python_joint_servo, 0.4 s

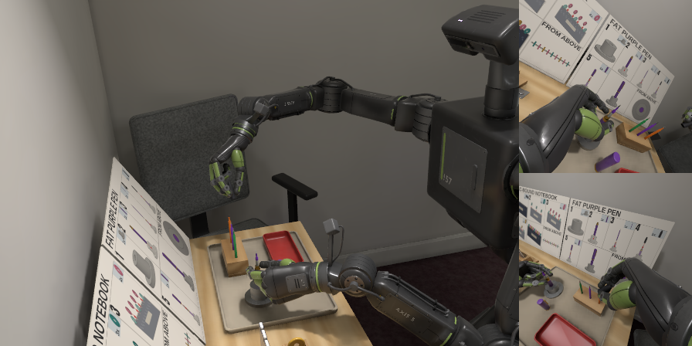R joints 96 59 -89 91 -78 48 -149, 570 -212 177, -4 51 -86, 99 15 5, 2, tips 15 39 124, 24 56 125, 5 55 125, -10 42 56, -22 42 51. L joints 21 12 -27 108 19 -43 83, 558 -8 86, 34 -90 -28, -94 -35 -1, 6, tips 15 -34 123, 16 -65 125, 7 -45 64, -10 -43 56, -22 -42 51. Torso joints 300. Base. Camera 721 919 723, -17 -90 -41, -97 22 -7
right.servo_j([1.683, 1.027, -1.550, 1.596, -1.357, 0.843, -2.598])
right.gripper.move(0.002)
right.move_thumb(0.015, 0.039, 0.124)
right.move_index(0.024, 0.056, 0.125)
right.move_middle(0.005, 0.055, 0.125)
right.move_ring(-0.010, 0.042, 0.056)
right.move_little(-0.022, 0.042, 0.051)
left.servo_j([0.374, 0.209, -0.468, 1.881, 0.332, -0.745, 1.454])
left.gripper.move(0.006)
left.move_thumb(0.015, -0.034, 0.123)
left.move_index(0.016, -0.065, 0.125)
left.move_middle(0.007, -0.045, 0.064)
left.move_ring(-0.010, -0.043, 0.056)
left.move_little(-0.022, -0.042, 0.051)
torso.move(0.300)
base.move(0.000, 0.000, 0.000)

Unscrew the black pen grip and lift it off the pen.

right.servo_j([1.640, 1.124, -1.518, 1.557, -1.290, 0.824, -2.553])
right.gripper.move(0.000)
right.move_thumb(0.015, 0.051, 0.120)
right.move_index(0.023, 0.050, 0.123)
right.move_middle(0.005, 0.050, 0.123)
right.move_ring(-0.011, 0.042, 0.056)
right.move_little(-0.021, 0.041, 0.052)
left.servo_j([0.407, 0.207, -0.458, 1.902, 0.344, -0.797, 1.461])
left.gripper.move(0.009)
left.move_thumb(0.015, -0.030, 0.124)
left.move_index(0.015, -0.064, 0.126)
left.move_middle(0.007, -0.043, 0.071)
left.move_ring(-0.010, -0.039, 0.064)
left.move_little(-0.022, -0.040, 0.057)
